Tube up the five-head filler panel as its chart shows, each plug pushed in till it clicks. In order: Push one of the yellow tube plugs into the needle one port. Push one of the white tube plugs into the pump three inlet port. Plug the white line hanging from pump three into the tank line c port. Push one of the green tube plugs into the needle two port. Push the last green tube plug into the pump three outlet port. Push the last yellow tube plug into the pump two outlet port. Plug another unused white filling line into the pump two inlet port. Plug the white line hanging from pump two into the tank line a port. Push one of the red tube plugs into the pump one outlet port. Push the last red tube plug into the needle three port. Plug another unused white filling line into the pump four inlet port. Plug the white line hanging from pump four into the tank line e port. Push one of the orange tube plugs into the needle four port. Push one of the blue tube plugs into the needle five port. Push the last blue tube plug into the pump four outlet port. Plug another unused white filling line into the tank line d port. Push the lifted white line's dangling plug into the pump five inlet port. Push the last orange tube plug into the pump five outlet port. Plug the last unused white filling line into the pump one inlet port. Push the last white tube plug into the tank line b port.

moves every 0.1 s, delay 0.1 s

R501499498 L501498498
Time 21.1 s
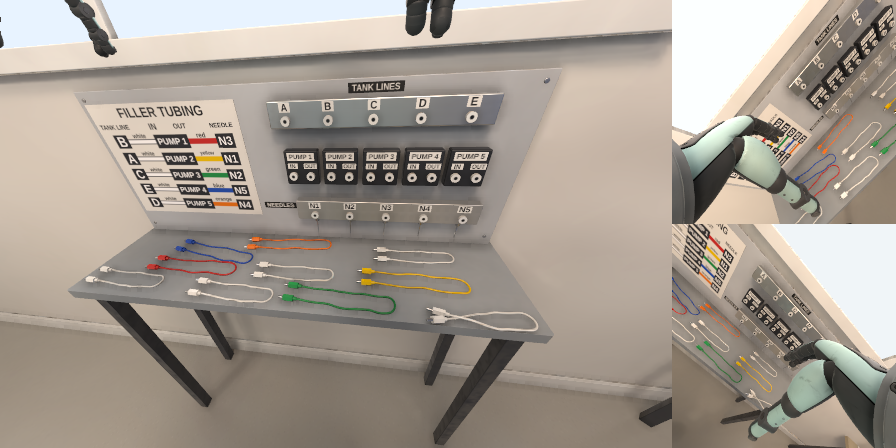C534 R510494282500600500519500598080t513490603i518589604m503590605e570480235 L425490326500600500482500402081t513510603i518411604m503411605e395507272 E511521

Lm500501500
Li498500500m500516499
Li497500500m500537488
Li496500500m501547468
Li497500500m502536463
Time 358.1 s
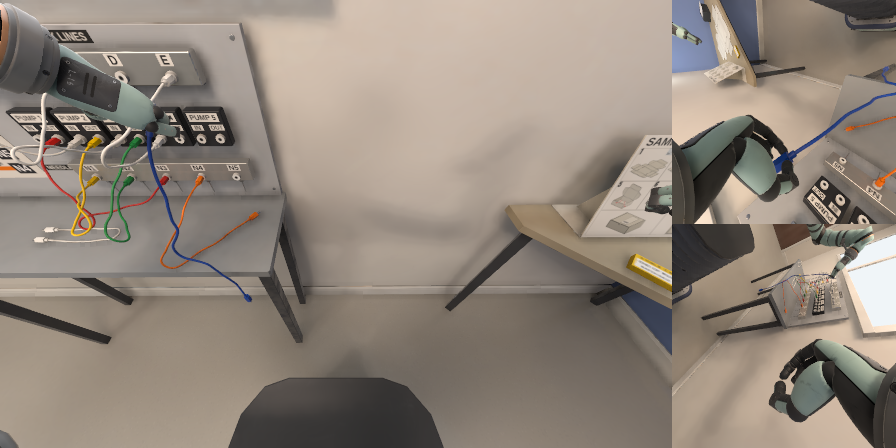C550 R609556302512588546403500525000t515531591i516548592m506537563e634566228 L434533326472564572406468492004t513473590i515451592m506462553e379548275 E500543

L499442499508501490500e507477507
L499441499508500491500e509472507
L498441498507500493500e510469506
Re500500500 L498441499e514464507
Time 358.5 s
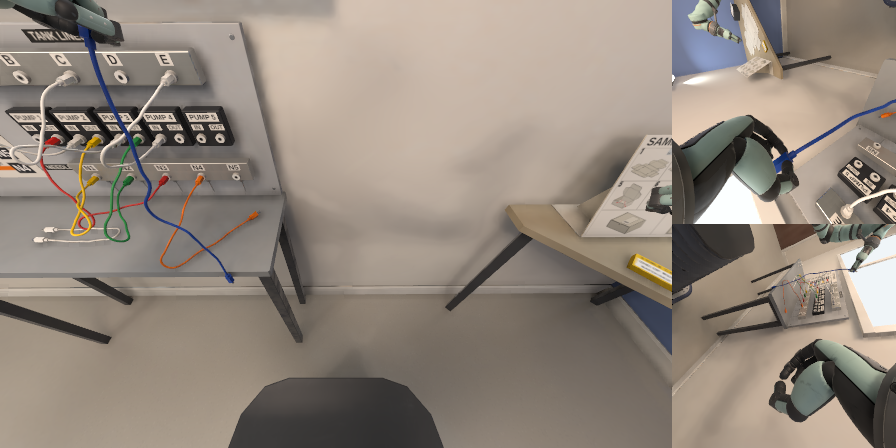C550 R609556302512588545403500525000t515531591i516548592m506537563e634566228 L434509326481559578402481490004t513473590i515451592m506462553e382536278 E500543

L498441501502500499500e519459507
L498443507e524459508
L498444515e530460510
L498452527
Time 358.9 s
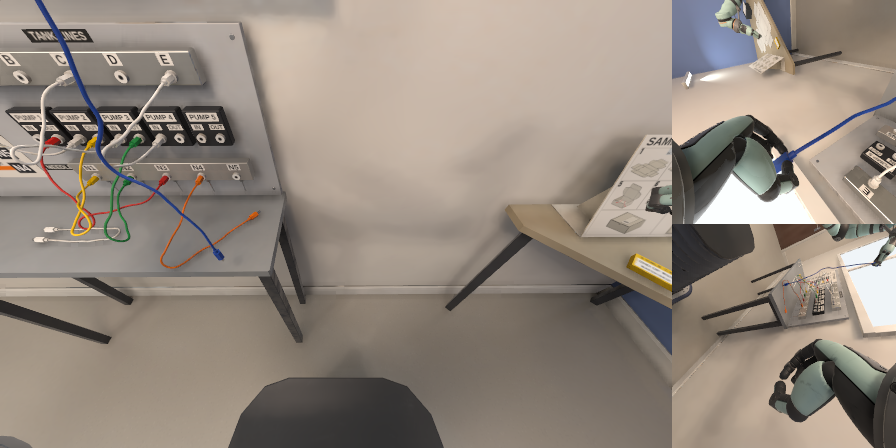C550 R609556302512588546403500525000t515531591i516548592m506537563e634566228 L433484330482559579402482491004t513473590i515451592m506462553e393517281 E500543

L497462536
L497477539502499500500
L497489538
L497497529
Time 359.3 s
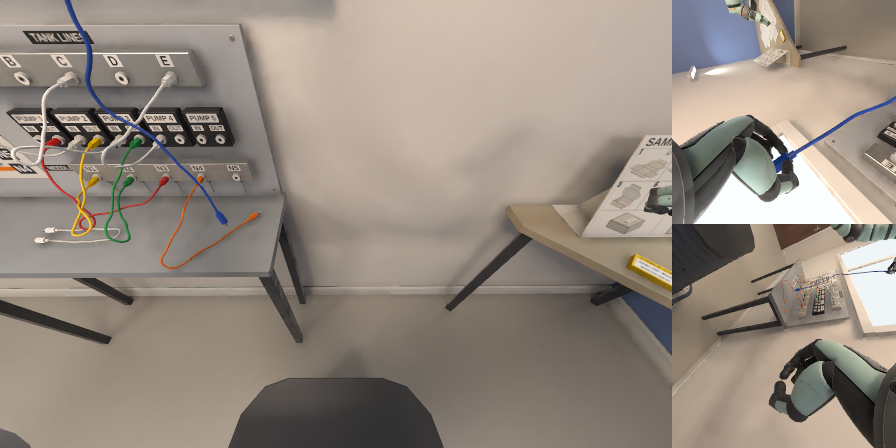C550 R609556302512588545403500525000t515531591i516548592m506537563e633566228 L432474347482559578402483491004t513473590i515451592m506462553e407508287 E500543

L498499519
L498499509
L498499501
Lt501491496i502509494
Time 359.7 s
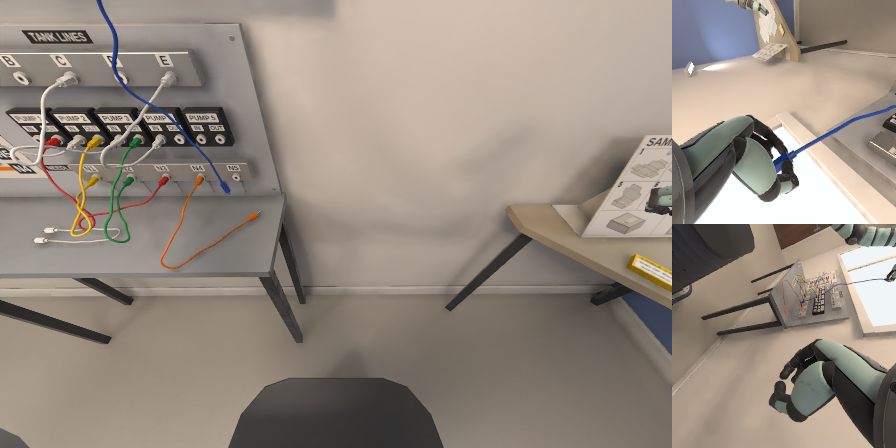C550 R609556302512588546403500525000t515531591i516548592m506537563e634566228 L432474352482558579402483490004t513473590i515451592m506462553e411507288 E500543

Lt500495498i501506497
hold
hold
hold
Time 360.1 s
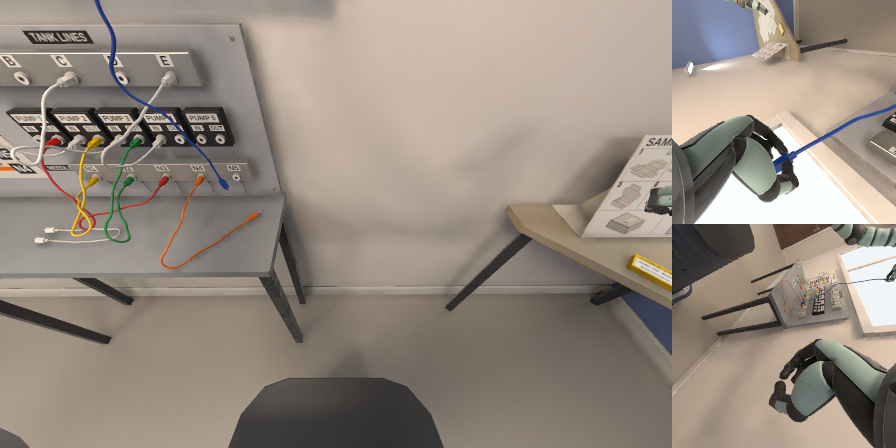C550 R609556302512588546403500525000t515531591i516548592m506537563e634566228 L432474352481558579402482490004t512473590i515451592m506462553e411507289 E500543

hold
hold
hold
hold
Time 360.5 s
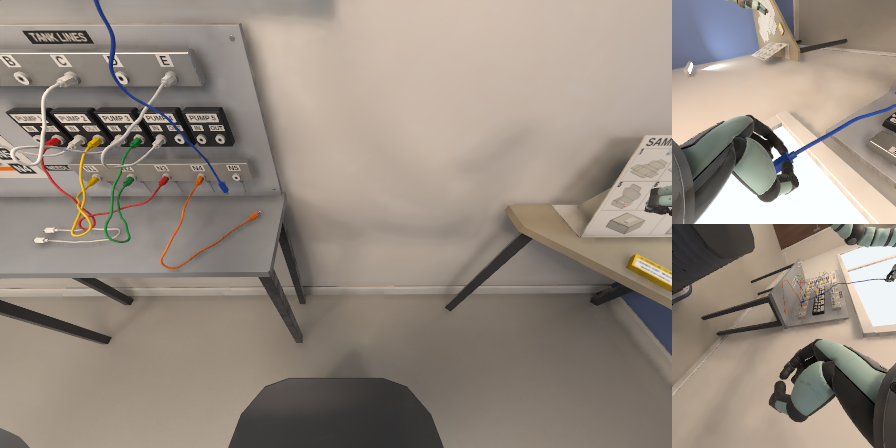C550 R609556302512588546403500525000t515531591i516548592m506537563e634566228 L432474352481558579402482490004t512473590i515451592m506462553e411507289 E500543

hold
hold
hold
hold
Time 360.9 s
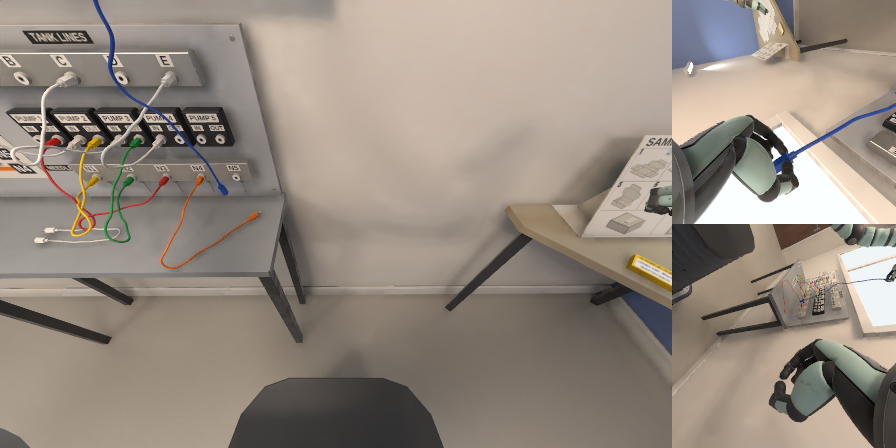C550 R609556302512588546403500525000t515531591i516548592m506537563e634566228 L432474352481558579402482490004t512473590i515451592m506462553e411507289 E500543

hold
hold
hold
hold
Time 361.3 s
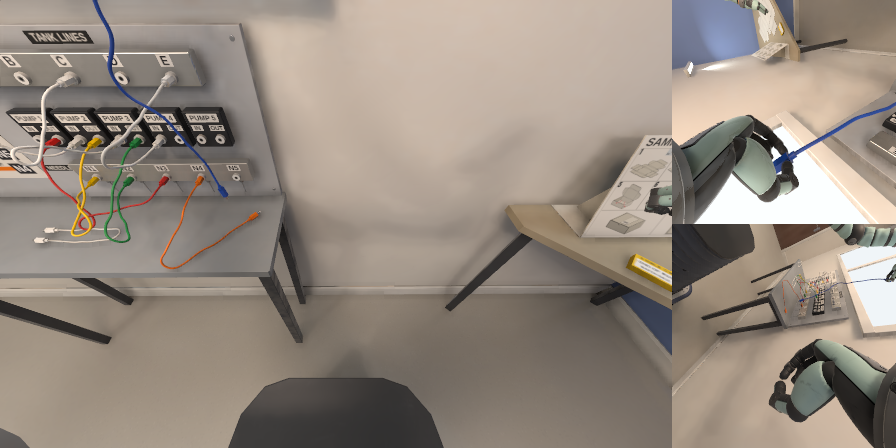C550 R609556302512588546403500525000t515531591i516548592m506537563e634566228 L432474352481558579402482490004t512473590i515451592m506462553e411507289 E500543

hold
hold
hold
hold
